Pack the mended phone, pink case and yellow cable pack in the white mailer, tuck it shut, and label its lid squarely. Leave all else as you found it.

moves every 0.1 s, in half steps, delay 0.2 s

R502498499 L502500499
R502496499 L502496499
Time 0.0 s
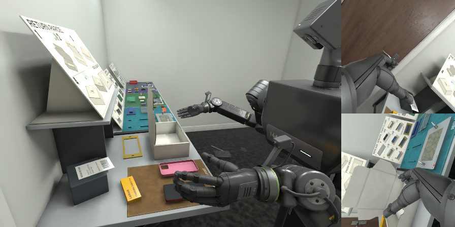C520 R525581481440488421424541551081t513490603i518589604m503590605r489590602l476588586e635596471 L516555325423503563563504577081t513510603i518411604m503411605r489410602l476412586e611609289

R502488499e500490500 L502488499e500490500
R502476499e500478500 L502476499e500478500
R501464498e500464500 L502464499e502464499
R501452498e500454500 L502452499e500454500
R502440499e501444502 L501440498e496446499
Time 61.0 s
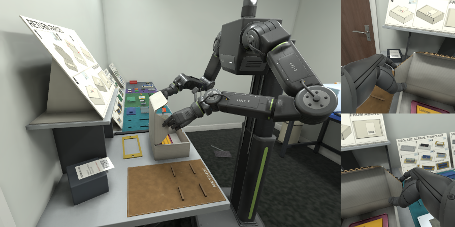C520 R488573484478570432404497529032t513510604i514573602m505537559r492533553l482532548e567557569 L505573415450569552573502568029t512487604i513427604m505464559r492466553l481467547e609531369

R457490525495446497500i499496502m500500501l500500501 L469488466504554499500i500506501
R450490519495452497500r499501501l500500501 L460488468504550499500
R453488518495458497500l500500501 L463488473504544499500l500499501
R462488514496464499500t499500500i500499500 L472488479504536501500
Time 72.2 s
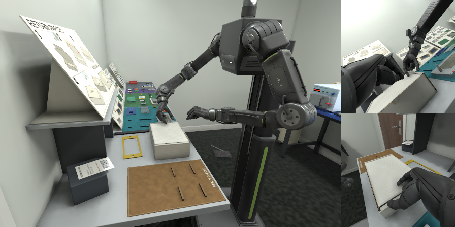C520 R502596479556574463437509423030t513509604i513566606m505537562r492534556l482533550e536539569 L528587467432569525568572489000t508457602i517462603m505462557r492465550l482466546e613551392

R502432500499500504500e486468524 L511468461t502502500i501496501
R502444500i500502500 L510472467
R502464500 Lt501502501i501496502
R502480500 L504490491t501502501
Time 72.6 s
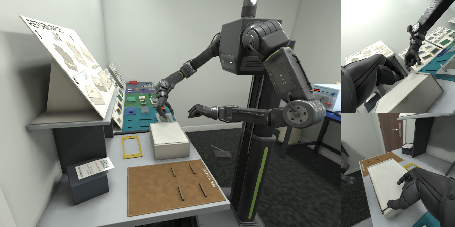C520 R502586479555574463436509423031t513509604i513569605m505537562r492534556l482533550e535535573 L530582461432569525569572489000t508457601i517462603m505462557r492465550l482466546e614547386

hold
hold
hold
hold
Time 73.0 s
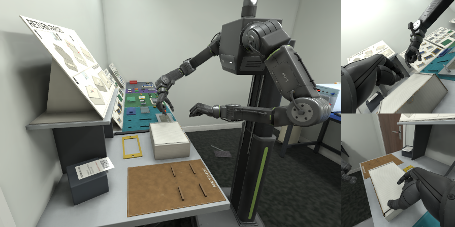C520 R502583479555574462436508423032t513509604i512570606m505537562r492534556l482533550e534534573 L530580459432569525568572489000t508457602i518460604m505463557r492465550l482466546e614546384

hold
hold
L500500498
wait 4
Lt501504502i500496501m500501501
Lt499516504i500484504m500501513r500501501
Lt497533505i502466504m499490534r500500502l501500501
Lt502538502i504461500m499464544r500501503l500500501
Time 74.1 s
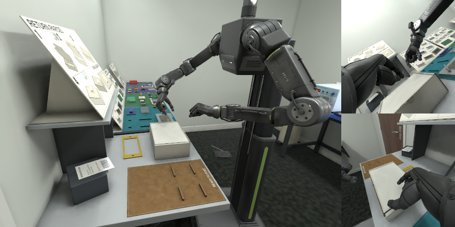C520 R502583479555574462436508423032t513509604i512570606m505537562r492534556l482533550e534534573 L530581459432569525568572489000t508459602i518459605m505463558r492465551l482466546e614545384

Lt504533499i503471497m500454533r500501503l500500501
Lt504525496m501463514r500501503l500500501
Lt503515497i500490497m501480501l500500501
Lm501488500l500500501
